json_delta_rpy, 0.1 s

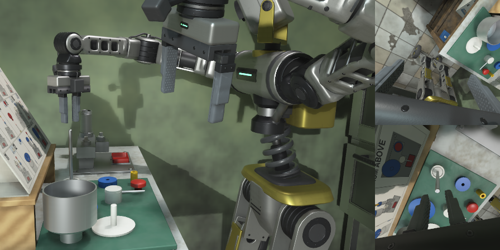R 557 -201 221, 0 0 -100, -79 -61 0, 27. L 380 375 351, 0 -25 -97, 34 -91 24, 110. Base. Camera 544 894 416, -29 -94 -19, -96 29 4

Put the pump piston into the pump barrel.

{"right": {"position": {"x": 0.4, "y": -0.2, "z": -2.5}}}
